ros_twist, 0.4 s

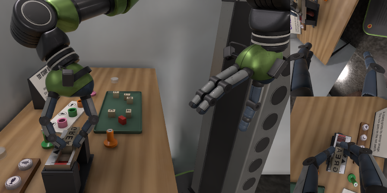R 477 120 104, 19 46 -86, 98 -8 17, 15, tips 0 -17 145, 12 11 145, -12 18 147. L 189 222 156, 51 0 -86, -86 0 -51, 126, tips 0 75 145, 12 -74 147, -12 -74 147. Base. Camera 476 485 370, -36 -82 -44, -92 39 2

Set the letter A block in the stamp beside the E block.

right_twist: {linear: {x: 0.000, y: 0.000, z: 0.000}, angular: {x: 0.00, y: 0.00, z: 0.00}}
right_gripper: {position: 0.033}
right_thumb: {thumb_x: 0.000, thumb_y: -0.020, thumb_z: 0.000}
right_index: {index_x: 0.000, index_y: 0.026, index_z: 0.002}
right_middle: {middle_x: 0.000, middle_y: 0.015, middle_z: -0.002}
left_twist: {linear: {x: 0.000, y: 0.000, z: 0.000}, angular: {x: 0.00, y: 0.00, z: 0.00}}
left_gripper: {position: 0.126}
left_thumb: {thumb_x: 0.000, thumb_y: 0.000, thumb_z: 0.000}
left_index: {index_x: 0.000, index_y: 0.000, index_z: 0.000}
left_middle: {middle_x: 0.000, middle_y: 0.000, middle_z: 0.000}
cmd_vel: {linear: {x: 0.000, y: 0.000}, angular: {z: 0.000}}
